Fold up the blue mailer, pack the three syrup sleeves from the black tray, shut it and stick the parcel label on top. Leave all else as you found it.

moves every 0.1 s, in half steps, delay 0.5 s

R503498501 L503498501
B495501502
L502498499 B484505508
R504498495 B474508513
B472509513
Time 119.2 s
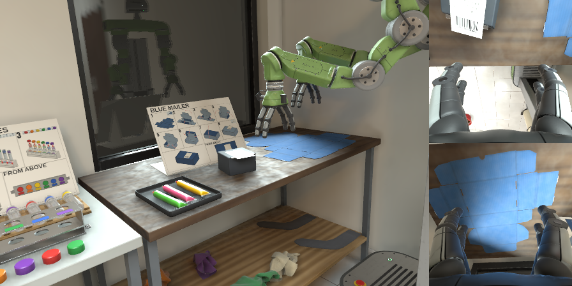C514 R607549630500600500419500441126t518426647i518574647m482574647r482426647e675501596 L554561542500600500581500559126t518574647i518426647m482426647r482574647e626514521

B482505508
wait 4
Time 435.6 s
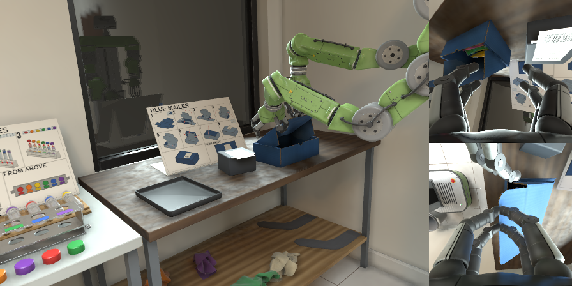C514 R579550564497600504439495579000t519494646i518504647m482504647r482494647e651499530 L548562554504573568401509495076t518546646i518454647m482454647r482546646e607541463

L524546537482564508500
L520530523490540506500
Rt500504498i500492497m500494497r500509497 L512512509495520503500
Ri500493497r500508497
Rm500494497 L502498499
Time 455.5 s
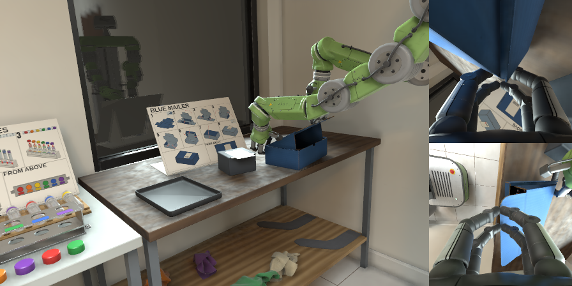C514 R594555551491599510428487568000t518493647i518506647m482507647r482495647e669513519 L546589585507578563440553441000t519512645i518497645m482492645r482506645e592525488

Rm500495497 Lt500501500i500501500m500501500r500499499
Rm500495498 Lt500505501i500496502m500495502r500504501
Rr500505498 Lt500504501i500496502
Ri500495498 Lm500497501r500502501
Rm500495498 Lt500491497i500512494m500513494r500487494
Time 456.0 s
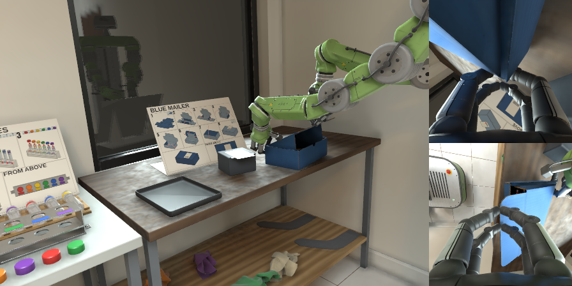C514 R595556551489599511428484568000t518493647i518505647m482507647r482495647e672516518 L546589585507578563440553441000t519509643i518499643m482495643r482505643e592525488

Rt500503499 Lt500478489i500528481m500530482r500471482
Lt500471483i500537470m500537471r500463471
Rm500496498 Lt500479488i500528479m500529480r500471480
Ri500496498 Lt500486492i500520486m500520487r500480487
Lt500493496i500511493m500511494r500489494
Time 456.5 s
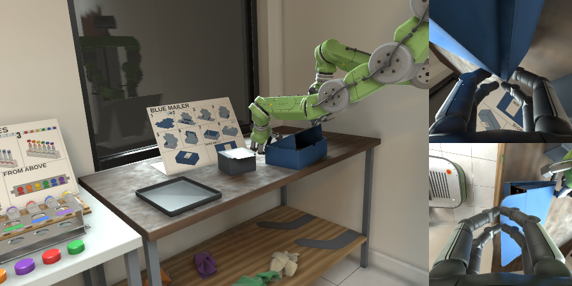C514 R595556551489599511428484568000t518493646i518505647m482508647r482495647e672516518 L546589585507578563440553441002t519514644i518495645m482490644r482508644e592525488

Rr500504498 Lt500501499i500502499m500501499r500498499
Lt500505501i500496502m500496502r500504502
Li500496502m500496502r500504502
Rt500502498
Lt500488495i500516491m500517491r500483491
Rr500504498 Lt500475487i500532477m500533477r500467477
Lt500472483i500536470m500537471r500464471
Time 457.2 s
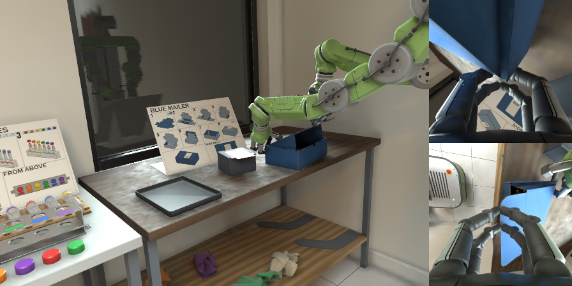C514 R595556551489599511428484568000t518493646i518505647m482508646r482495647e672516518 L546589585507578563440553441000t519511643i518498643m482493643r482505643e592525488

Lt500480488i500528479m500529479r500471479
Lt500487492i500520486m500521487r500480487
Lt500494496i500511493m500512494r500489494
Lt500501500i500502499m500502499r500498499
Lt500505502i500495503m500495503r500505503
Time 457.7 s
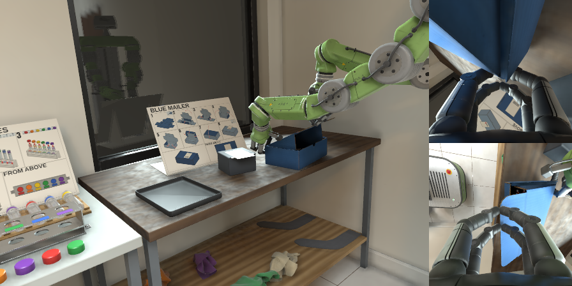C514 R595556551489599511428484568000t518492646i518505646m482508646r482495647e672516518 L546589585507578563440553441000t519509643i518499643m482494642r482504642e592525488

Rm500497498 Lt500505502i500495503m500496502r500504502
Lt500503501
Lt500490496i500513493m500514493r500486493
Lt500477488i500530479m500531480r500469480
Rr500503498 Lt500471483i500537469m500537471r500463471
Lt500479488i500528478m500529479r500471479
Lt500486493i500520487m500521487r500479487
Lt500493497i500512494m500512494r500488494
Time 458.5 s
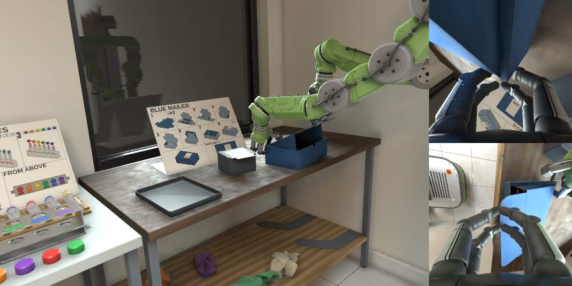C514 R595556551489599511428484568000t518492646i518505646m482508646r482495646e672516518 L546589585507578563440553441004t519514644i518494645m482490644r482508644e592525488

Lt500501500i500502499m500503499r500498499
Lt500505501i500495502m500496502r500505502
Lt500505501i500495502m500496502
Lt500503501
Lt500490496i500513493m500514493r500486493
Lt500477488i500530479m500531480r500469480
Lt500471483i500537470m500537471r500463471
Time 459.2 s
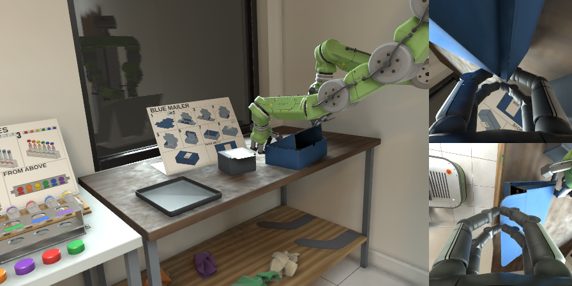C514 R595556551489599511428484568000t518492646i518505646m482508646r482495646e672516518 L546589585507578563440553441000t519511643i518498643m482493643r482505643e592525488

Lt500479488i500529479m500529479r500471479
Ri500497498 Lt500486493i500520487m500521487r500480487
Lt500493497i500512494m500512494r500489494
Lt500500499i500502499m500503499r500498499
Lt500505502i500495503m500495503r500505503
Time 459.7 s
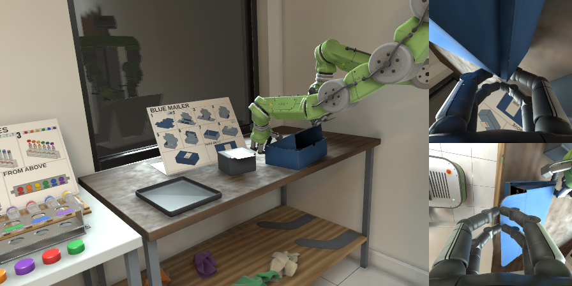C514 R595556551489599511428484568000t518492646i518505646m482508646r482495646e672516518 L546589585507578563440553441000t519509642i518499642m482494642r482504642e592525488

R504510500502500503500 L503498498t500505501m500496502r500504502
R506524499506500506500 L504500495
R505534497508500507500 Lt500493497i500510495m500511495r500489495
R503534498509500508500 L505502497t500479490i500528482m500528483r500472483
R502534499509500511500t500506498i500491496m500492497r500511496 L507504496t500471482i500539468m500538470r500462470
R502532499510500513500t500507497i500489495m500491496r500514494 L508508493t500474484i500536471m500537472r500463472
R500530500512500514500t500507498i500490496m500494498r500515494 Lt500474485m500537473
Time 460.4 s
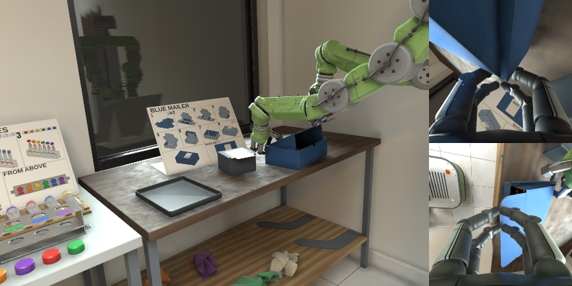C514 R595558551487598512428483567000t518492646i518505646m482508646r482495646e673516518 L546589585507578563440553441003t519514644i518495645m482491644r482508644e592525488

R497528502513500515500t500506498i500493497m500497499r500514495 L509510492
R496530505515500519500t500507498 L511512491t500474485i500536471r500463473
R494530506519500521500i500493497m500497499r500516494 Li500537471m500538473
R492528507523500524500t500509497m500498500
R492526507525498527500t500511496i500492497m500497499r500519493 Lm500539472r500462472
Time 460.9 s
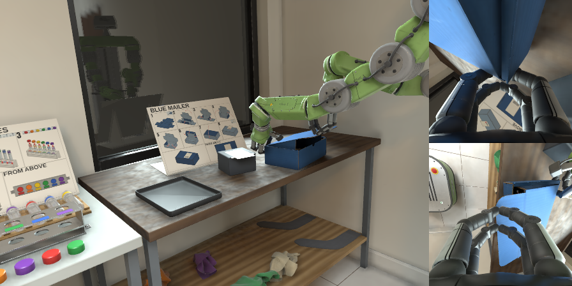C514 R596566550480596520430472566000t518492646i518504645m482502643r482489647e679524514 L546589585507577563440554441000t518508642i518499643m482495642r482504642e592526488

R495522503522498526500t500511496i500490496m500495499r500519493 Lt500474484i500538470m500539471
R497518502521500525500t500511496i500488495m500493497r500519492 Lr500461471
R497514502520500523500t500511495i500487493m500492496r500520491 L511510491i500539470
R495512503519500521500t500512494i500485492m500490495r500521490 Lt500474484r500460470
R495508503514498517500t500513494i500484492m500489495r500522490 Lm500540470
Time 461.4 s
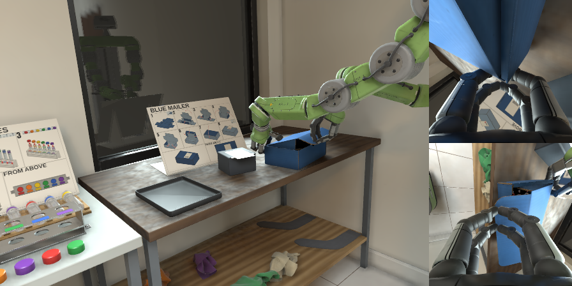C514 R596574550465588534436452560000t518491647i518503646m482501644r482489648e689533510 L546589585507577563440554440000t518507643i518498644m482495644r482504643e592525488

R496502500508498509500t500514493i500483491m500488494r500523488
Ri500482490m500487493r500524488 Lr500461469
Rt500515492i500481489m500486492r500525487 Li500539469
Rt500516492i500479488m500485491r500527486
R495498503502500503500i500478488m500484491r500528485
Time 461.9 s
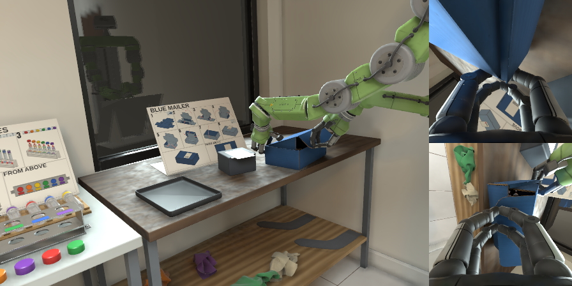C514 R595578551450573547447431550000t518493647i518503646m482501644r482491648e701539506 L547589584507577563440554441000t518507643i518497644m482495644r482504644e593526488

R491496508506500506500t500517491i500477487m500483490r500529484
R487492510507500508500t500518490i500476486m500482489r500530483
R486490512506500506500i500477486
R483488514506500506500t500511495i500486493m500492496r500520490
R484488516505500504500t500506497i500493497m500499499r500513494
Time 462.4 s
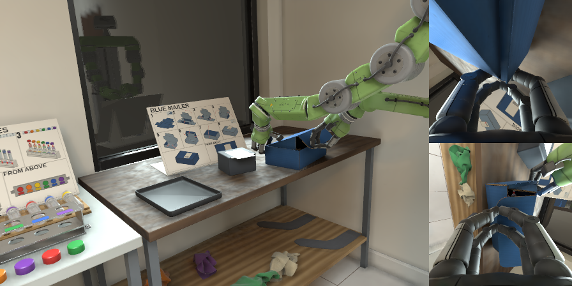C514 R595578551449571549448429548000t518493647i518503646m482501644r482491648e703540506 L547589584507577563440554441000t518507643i518497644m482495645r482504645e593526488

R482488517t500518490i500476486m500482489r500530482
R480488518502500503500t500522487i500472481m500476485r500535478
R480490518t500524486i500470480m500475484r500536476
R480492518t500524486i500469480m500475484r500537476
R480496518t500525486i500469479m500474483r500538475
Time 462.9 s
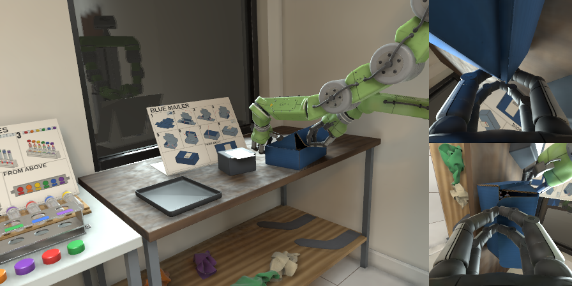C514 R592576554445566552452425545000t518493647i518503646m482501644r482491648e702540506 L547589584507577563440554441000t518507643i518497644m482495645r482504645e593526488

R480498518t500525485i500468478m500473482r500539473
R486500515t500523486i500471480m500476484r500536476
R488498511t500516491i500480488m500485491r500527484
Rt500509495i500490494m500494496r500517491
R498498504t500502498i500500499m500504501r500506497
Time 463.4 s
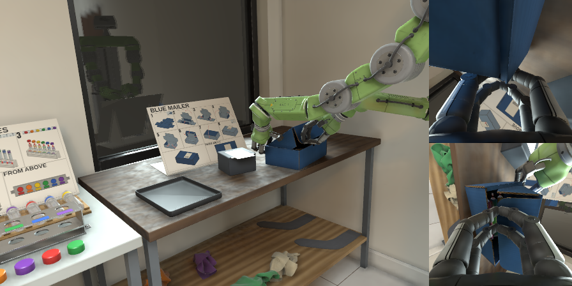C514 R587574559444564552453423544000t518493646i518502645m482500643r482492648e697540507 L547589584507577563440554441000t518507643i518497644m482495645r482504645e593526488

Rt500502498i500501500m500504501
Rt500502498r500505497
hold
Rt500502499
R508496493500500500500r500504498
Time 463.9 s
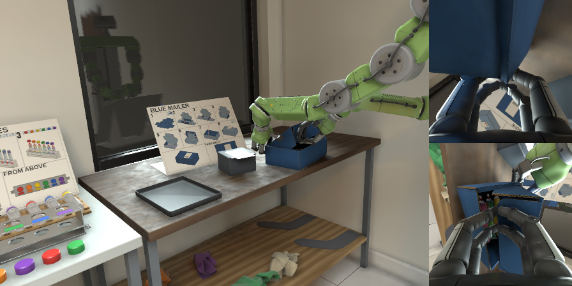C514 R584575561444564552453423544000t518492646i518502645m482502643r482492648e694540508 L547589584507577563440554441000t518507643i518497644m482495645r482504645e593526488

R521492484499498498500 L505506497
R528486477499496498500
R526480478499498498500 L505504497
R521474481499500498500t500499501i500504502m500504502r500499501 L503502498
R516472484496500498500 L502500499
R512474489495500496500t500500501
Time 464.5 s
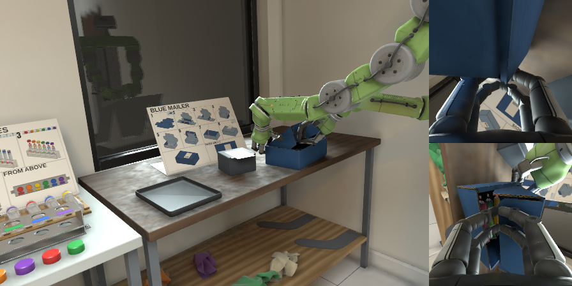C514 R585574561444564552453423544000t518491646i518504645m482506644r482493647e694540508 L547589584507577563440554441000t518507643i518497644m482495645r482504645e593526488

R506476494t500502500i500501501m500500501 L500498500
R503482498498500497500t500503499i500499500r500501499 Lm500540469
Rt500504500i500501500m500498500
R502498499m500497500r500502500
Rm500496500
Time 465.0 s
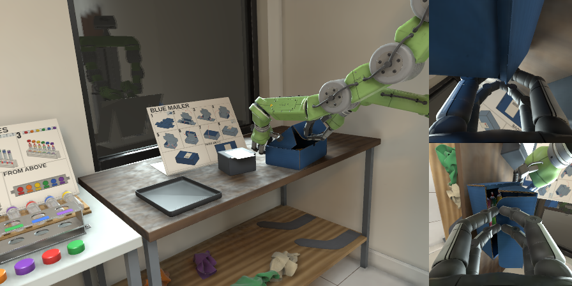C514 R591569556444566550451425544000t518490647i518506646m482509646r482493647e700539506 L547589584507578563440554441000t518507644i518498644m482495645r482504645e592526488

Rt500506497i500488495m500491496r500510496
R498498504t500518489i500470483m500473484r500528483
R491496512t500528480i500458468m500461469r500540468 Lt500480488i500532477m500533477r500468477
R487502517t500530479i500457466m500459467r500541465 Lt500486493i500524485m500525485r500476485
R484512516m500460468r500541466 L503500498t500493497i500515492m500516492r500485492
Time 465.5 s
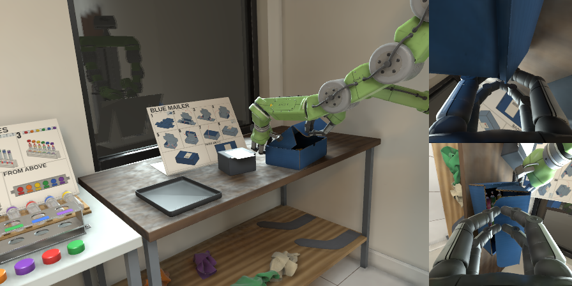C514 R591566555446568549449427546000t518494647i518509647m482508647r482493647e699538507 L547589584507578563440553441000t518507644i518498644m482495645r482504645e592526488

R483520514m500460469r500541467 L505502497t500500499i500505498m500506497r500495497
R483520514 L506502494t500503500i500499500m500500499r500500499
R485520513501498502500 L508502493m500500499r500500499
R486522512 L508504493t500501500
R488524511502500503500 L508504493t500494497i500509495m500510495r500490495
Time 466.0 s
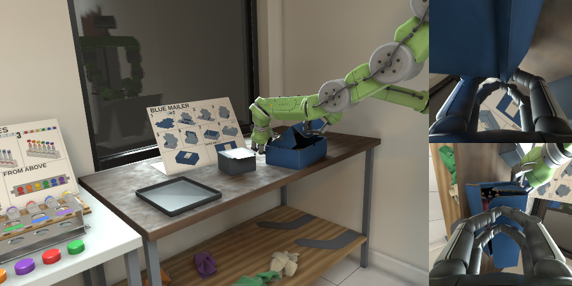C514 R589566557446568549449427546000t518496645i518505646m482505645r482496645e697538507 L547589584507578563440553441000t518507644i518498645m482494645r482504645e592526488

R492524507 Lt500482490i500525483m500526483r500474483
R498526504 Lt500473482i500537469m500538469r500462469
R502522499t500523485i500465475m500467477r500534475 Lt500474483m500538470
R505522497t500516490i500473483m500476485r500526483 Lt500474484i500536471m500537472r500463471
R506518494t500509494i500482490m500485491r500516490 Lm500537472
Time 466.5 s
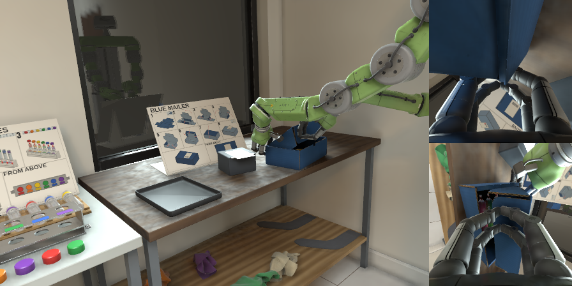C514 R585572561445568549449426545000t518496645i518505646m482505645r482496645e693538509 L547589584507577563440554441000t518511645i518496645m482492645r482506645e593526487

R506512494t500502498i500492496m500495497r500506496 Lt500474485i500537471m500538472r500462472
R506508494500500500500t500499499i500498499m500500499r500501499
Ri500499499
R503502498m500500499r500502499 Lt500474484i500538470m500539471r500462470
R502500499m500499500
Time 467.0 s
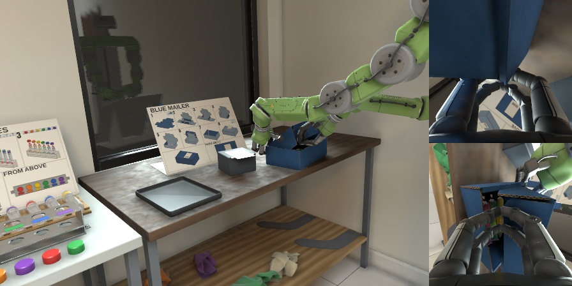C514 R585578561444567550450425544000t518496645i518505646m482505645r482496646e694540509 L547590584507577563440554440000t518507642i518498643m482495643r482504643e593527487

Li500539470m500540471r500461470
Rm500499500 Lt500474484
R506490494t500498500i500501500m500502500r500499500
R517474486498498497500t500487502i500514502m500514502r500486502 L503502498i500539469
R523462480495498496500t500476501i500526502m500525502r500474501 L502502499
R523458480494500494500t500476501i500527501m500526502r500474501e508494498 L502500499m500539469r500460469
R517456486494500494500t500485500i500523500m500522501e497494499 L501498502
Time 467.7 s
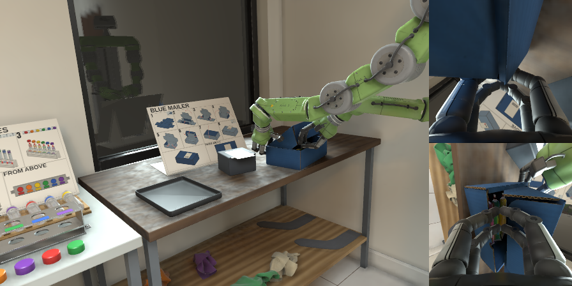C514 R586579560445567550450425544000t518492645i518506646m482507645r482494646e695540508 L547590584507577563440554441000t518507643i518498644m482495644r482504644e593527487

R509452492493500492500t500495500i500515499m500515500r500492500e486490504 L499496503t500473483
R500452500493500492500i500509499r500498500
R492456507
R486466512498500497500t500501500i500499500m500501500 Lt500477486i500535473m500536474r500464473
R484476516i500495500m500499500r500501500 Lt500483490i500528481m500528481r500472481
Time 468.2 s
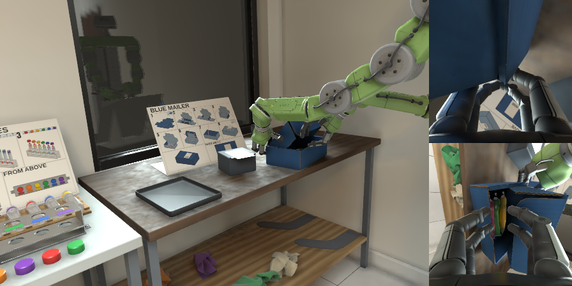C514 R590573557446569548448428546037t518471647i518525647m482525647r482474647e698539507 L547590584507578563440554441000t518507644i518498644m482495645r482504644e593526488

R486484515500500500500i500494501m500498500 Lt500490494i500519488m500519488r500480488
R488490511501500502500i500495500m500498500 Lt500497498i500510495m500510495r500490495
R491498508502500503500t500501500i500496500m500499500 Lt500503501i500499501m500499500r500500499
R491502508503500505500 Lt500503501
R489506509m500501501 Lt500502500i500499500r500500499
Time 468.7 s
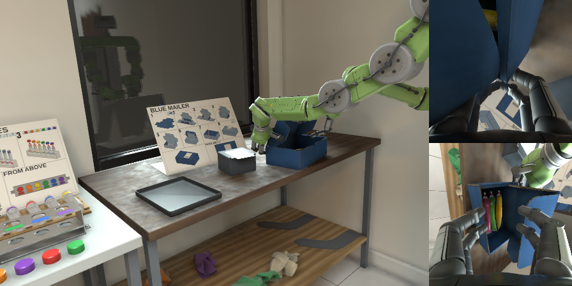C514 R589563557450574545445432549056t518466647i518538646m482538646r482466647e693536509 L547589584507578563440553441000t518507644i518498644m482495645r482504645e592526488

R488508511499500498500 L507502496m500501499
R485510513495500491500m500503501 L506504494t500487494i500518489m500519489r500482490
R481512515490500487500i500503501m500504501 L506504494t500475486i500532476m500533476r500467477
R478514517484498484500i500504501 L509506495t500472482i500536469m500537469r500463469
R479514519482498480500i500505501m500505501 L509506495t500479488i500528479m500529479r500471479
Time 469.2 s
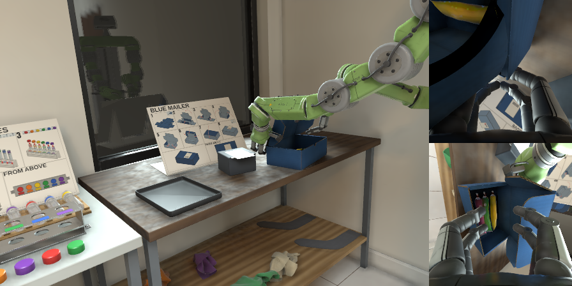C514 R586561560448572546446431548047t518468647i518530646m482531646r482467647e690536510 L546589585508578562440554441000t518511645i518497645m482493645r482506645e592525488

R480512518481500479500i500506501 L509506495t500487492i500520487m500520487r500480487
R482512517480500477500i500507501m500506501 L509506495t500494496i500511494m500511494r500489494
R485514513478500478500i500507501 L507506496t500501499i500501499m500501499r500499499
R488518511477500476500i500507501 Lt500504501i500496502m500496501r500504501
R497522506482500480500m500501500 Li500496502
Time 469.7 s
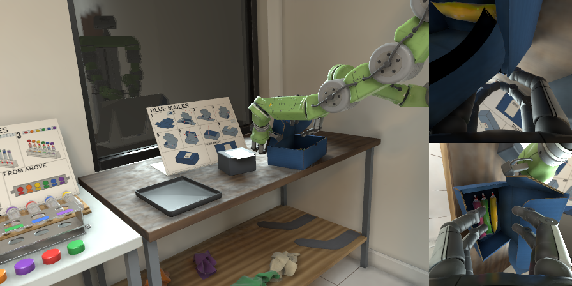C514 R582564564454579541441438552044t518468647i518528646m482530646r482467647e682533514 L547589584508578562440554441000t518508644i518499643m482495643r482504643e592525488

R501522502m500499500 Lm500498501
R505524497500500500500i500504500m500498500 Lt500487494i500517490m500518491r500483491
R510524494507500508500m500497499 Lt500475487i500532476m500533478r500467478
R513520490512500514500i500503500 Lt500473483i500536470m500537472r500464472
R513518490514500517500 Lt500481489i500527480m500528481r500472481
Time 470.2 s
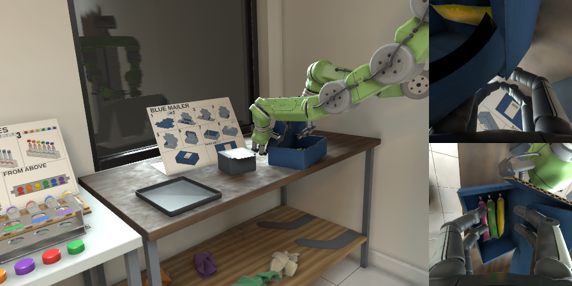C514 R578569567471592526431462561048t518468647i518532647m482535647r482467647e666523522 L547590584508578562440554441000t518512644i518498644m482492644r482506643e593526488

R509510492512500514500i500501500 L503498498t500488493i500519487m500520488r500481488
R505504497 Lt500495497i500510494m500511494r500490495
Lt500502500i500501500m500501500r500499500
Ri500501500 Lt500505501i500495502m500496502r500505502
Ri500501500
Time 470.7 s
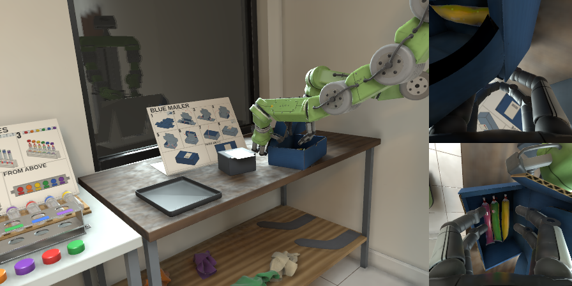C514 R579575566470592526431460561050t518468647i518534647m482533646r482467647e669526521 L547590584508578562440554441000t518508643i518499643m482494643r482504642e593527487

Lt500501501i500498501m500499500r500501500
Ri500500499 Lt500487494i500518489m500519489r500481489
Lt500474486i500533475m500534476r500466476
R502500499 Lt500473483i500535471m500536472r500464472
Ri500501500 Lt500481489i500526481m500527481r500473481
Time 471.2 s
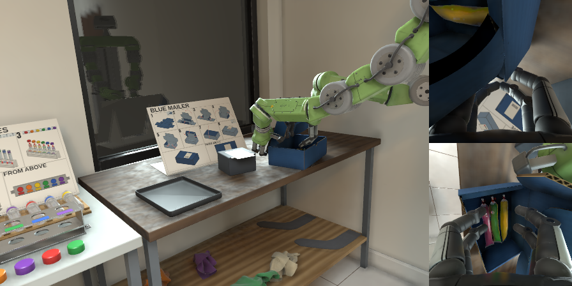C514 R580576566465588531434453558050t518468647i518533647m482532646r482467647e673529518 L547590583508578562440554441000t518512643i518497644m482492644r482506643e593527487

Lt500488494i500518489m500519489r500482489
Ri500501501 Lt500495497i500509495m500510495r500491495
Ri500502501 Lt500502501i500499501m500501500r500500501
Lt500506502i500494503m500496502r500505503
Lm500496502r500504502
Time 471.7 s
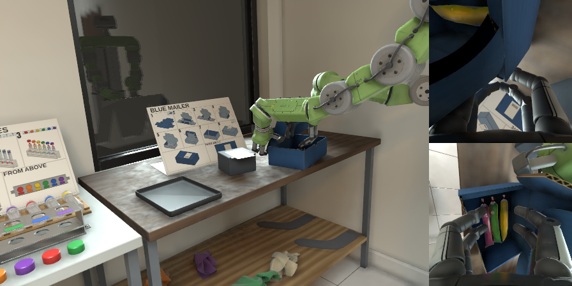C514 R579576566465588531434453558048t518468647i518532646m482532646r482467647e673529518 L547590583508578562440554441000t518508642i518499642m482494642r482504641e593527487

Lt500498499i500503499m500504498r500496498
Lt500483491i500523485m500523486r500477485
Lt500472483i500537470m500537472r500463472
Li500532474m500534475r500466474
Lt500483490i500523483m500525483r500475483
Lt500490495i500515491m500517491r500483491
Lt500497499i500506497m500508497r500493497
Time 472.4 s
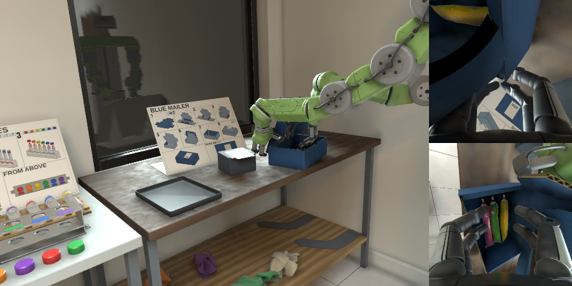C514 R580576566465588531434453558048t518468647i518532647m482532646r482467647e673529518 L547590583507578563440554441003t518514644i518495645m482491644r482508644e593527487

Lt500504501i500497502m500498501r500502501
Lt500506502i500494503m500496502r500505502
hold
Lt501494498i500508496m500508496r500492496
Lt501480490i500527482m500526483r500474483
Ri500501500 Lt500470483i500538470m500537471r500462471
Lt500478487i500529478m500531478r500469478
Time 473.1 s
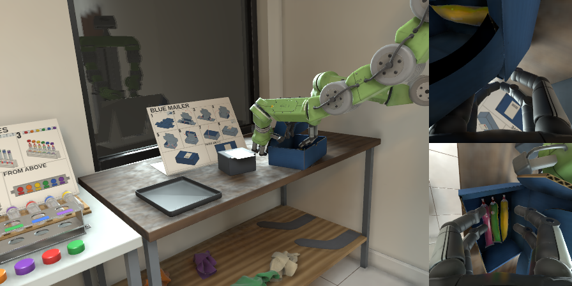C514 R580576566465588531434453558048t518468647i518532647m482532646r482467647e673529518 L547590583507578563440554441000t518512643i518497643m482493643r482506643e593527487

Lt500485492i500521486m500522487r500478487
Lt500492496i500512493m500514493r500487493
Lt500499499i500503499m500504499r500496499
Lt500506502i500494503m500495503r500505503
hold
hold
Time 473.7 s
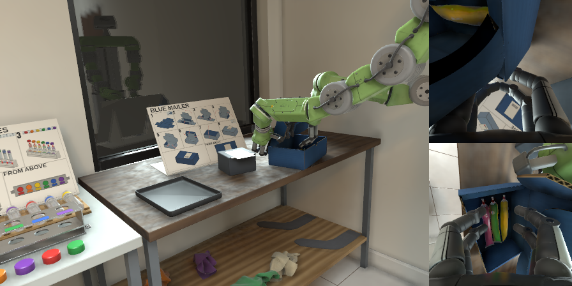C514 R580576566465588531434453558048t518468647i518532647m482532646r482467647e673529518 L547590583507578563440554441000t518509643i518499642m482494642r482504642e593527487

Lt500493497i500510495m500511495r500490495
Lt500479490i500528483m500529483r500472483
Lt500470482i500538469m500539470r500462470
Lt500478487i500529477m500532477r500468477
Lt500485492i500521486m500523486r500477486
Lt500492496i500513493m500515492r500486492
Lt500499499i500503499m500505498r500495498
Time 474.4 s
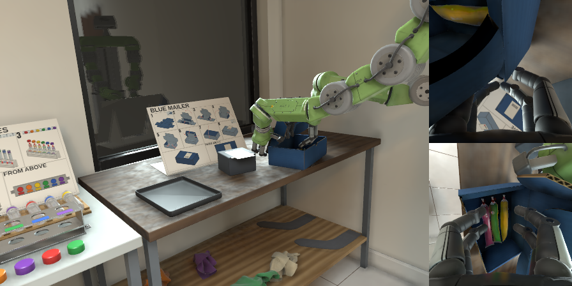C514 R580576566465588531434453558048t518468647i518532647m482532646r482467647e673529518 L547590583507578563440554441000t518511643i518498643m482493643r482505643e593527487

Lt500505502i500495503m500496502r500504502
Li500494503r500504502
hold
Lt500493497i500509495m500511495r500490495
Lt500479490i500528482m500528483r500472483
Lt500471482i500538468m500537470r500462470
Lt500478487i500530477m500531477r500469477
Ri500502500 Lt500485491i500522485m500523485r500477485
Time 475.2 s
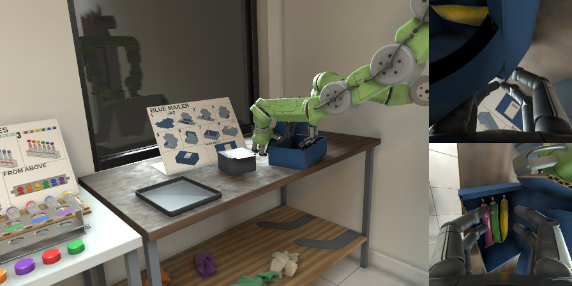C514 R580576566465588531434453558048t518468647i518532647m482532646r482467647e673529518 L547590583507578563440554441003t518514644i518495645m482491644r482508644e593527487

Lt500492495i500513492m500514492r500486492
Lt500499499i500504498m500504498r500496498
Lt500505502i500495503m500496502r500505502
Lt500505502i500495503m500496502
hold
Lt500490496i500513493m500514493r500486493
Lt500477488i500530479m500531480r500469480
Lt500471482i500537469m500537471r500463471
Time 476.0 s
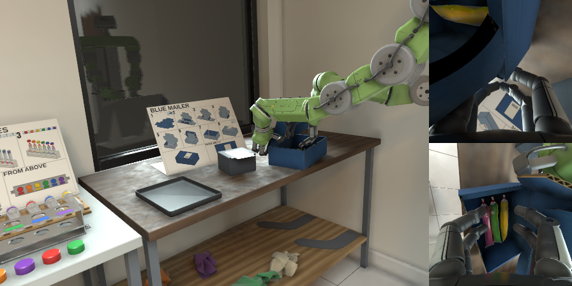C514 R580576566465588531434453558048t518468647i518532647m482532646r482467647e673529518 L547590583507578563440554441000t518510643i518498643m482493643r482505643e593527487

Lt500479488i500528479m500529480r500472480
Lt500487493i500519488m500520488r500480488
Lt500494497i500511494m500511494r500490494
Lt500501500i500501500m500502499r500499500
Lt500505502i500495503m500496502r500505503
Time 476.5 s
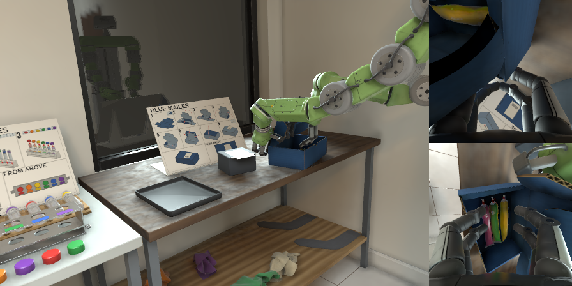C514 R580576566465588531434453558048t518468647i518532647m482532646r482467647e673529518 L547590583507578563440554441000t518509643i518499642m482494642r482504642e593527487

Lr500504502
hold
Lt500489495i500515491m500516492r500484491
Lt500476487i500531477m500532479r500468479
Lt500471482i500537469m500537471r500464471
Lt500479488i500528480m500529480r500472480
Lt500487493i500519488m500520488r500481488
Lt500494497i500511494m500511494r500490495
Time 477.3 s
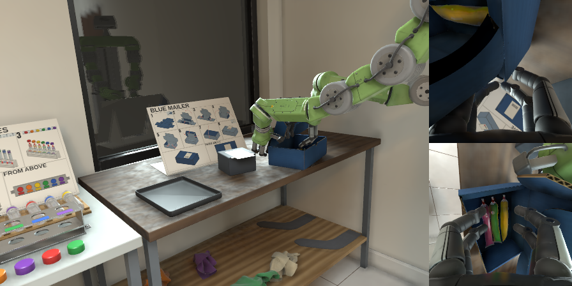C514 R580576566465588531434453558048t518468647i518532647m482532646r482467647e673529518 L547590583507578562440554441003t518514645i518495645m482491644r482508644e593527487

Lt500501500i500501500m500502499r500499500
Lt500505502i500495503m500496502r500505503
Lr500504502
hold
Lt500489495i500515491m500516492r500484492
Lt500476487i500531477m500532479r500468478
Lt500471482i500537469m500537471r500463470
Lt500476485i500531475m500532475r500468475
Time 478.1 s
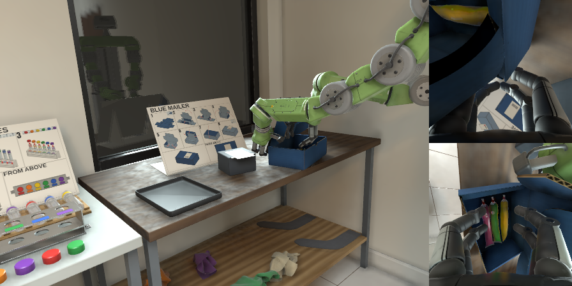C514 R580576566465588531434453558048t518468647i518532647m482532646r482467647e673529518 L547590583507578562440554441000t518512644i518497644m482492644r482507644e593527487

Lt500483490i500524483m500524483r500476483
Lt500490495i500516491m500516491r500484491
Lt500497498i500507497m500507497r500493497
Lt500504501i500497502m500497502r500503502
Lt500505501i500495502m500496502r500505502
Lt500504501i500495502
Lt500493497i500508495m500510495r500490495
R509494495t500505500i500496500m500496500r500506499 L500492500t500480490i500526483m500527483r500472483
R523488484i500495500 L493480500t500471483i500537470m500538471r500462471
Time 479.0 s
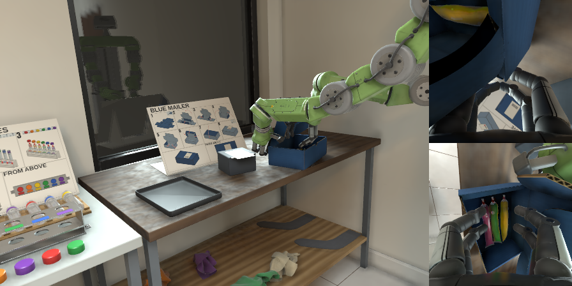C514 R580576566465588531434453558048t518468647i518532647m482532646r482467647e673529518 L547590583507578562440554441000t518510643i518499643m482494642r482505642e593527487

R540482473t500505500i500495500m500496501r500506500 L484462496t500479488i500528479m500530479r500470479
R557480463t500505500i500495500m500496500r500505500 L475444489t500486493i500520487m500522487r500479487
R577480469496498500500t500505500i500495500m500496500r500505500 L467430475t500493497i500511494m500513494r500487494
R603480494486490496500t500505500i500495500m500495500r500505500 L460422458t500501500i500502500m500503499r500497499
R617480527480484493500t500505500i500495500m500495500r500505500 L465430444499490494500t500505502i500495503m500496502r500504502
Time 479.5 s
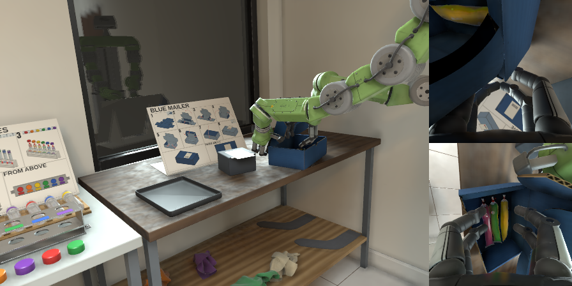C514 R580576565465588531434453558047t518469647i518531647m482532646r482468647e674530518 L547590583508578562440553441000t518510642i518499642m482494642r482505642e593527487

R613480560477484497500t500505500i500495500m500495500r500505500 L482444437496468477500
R597484585479488500500t500505500i500495500m500495500r500505500 L499460429495450464500
R582486603481490504500t500505500i500495500m500495500r500505500 L505464428494442457500t500490496i500513493m500514493r500486493
R573486610482492506500t500505500i500495500m500495500r500505500 L508468433494442457500t500477488i500530479m500530480r500470480
R572486613483494507500t500505500i500495500m500495500r500505500e491484572 L510472446494442457500t500471482i500537469m500537471r500463470
